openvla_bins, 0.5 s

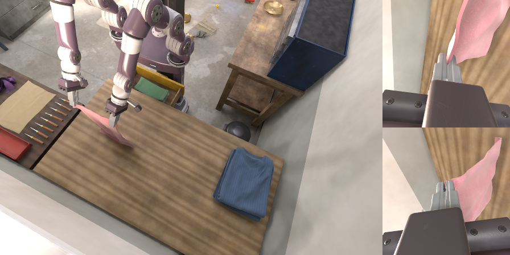R -566 -118 833, -25 84 48, 32 -39 86, 2. L -366 -19 809, -43 76 49, 25 -42 87, 3. Base. Camera 1884, 7 -36 -93

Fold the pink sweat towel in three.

147 104 200 154 138 125 0 146 106 201 152 141 126 1 128 128 128
